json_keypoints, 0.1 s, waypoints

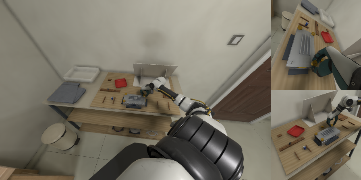R 432 -474 80, -1 0 -100, 94 34 -1, 15, tips 15 32 124, 23 63 125, 5 61 125, -10 42 56, -22 41 51. Base. Head -39 45. Camera 57 -58 719, 54 -44 -72, -63 -78 0
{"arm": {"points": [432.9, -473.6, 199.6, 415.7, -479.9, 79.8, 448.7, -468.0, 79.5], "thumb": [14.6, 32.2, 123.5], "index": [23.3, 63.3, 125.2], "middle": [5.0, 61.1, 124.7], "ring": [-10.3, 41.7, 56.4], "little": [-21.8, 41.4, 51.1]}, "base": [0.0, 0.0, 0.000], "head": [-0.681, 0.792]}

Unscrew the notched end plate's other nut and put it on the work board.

{"arm": {"points": [433.2, -474.2, 200.4, 426.0, -482.2, 80.5, 439.2, -466.9, 80.4], "thumb": [17.3, 53.8, 115.5], "index": [21.5, 48.6, 119.6], "middle": [5.7, 50.7, 119.7], "ring": [-10.4, 42.8, 55.8], "little": [-21.1, 40.6, 51.7]}, "base": [-0.2, -0.1, -0.001], "head": [-0.675, 0.791]}
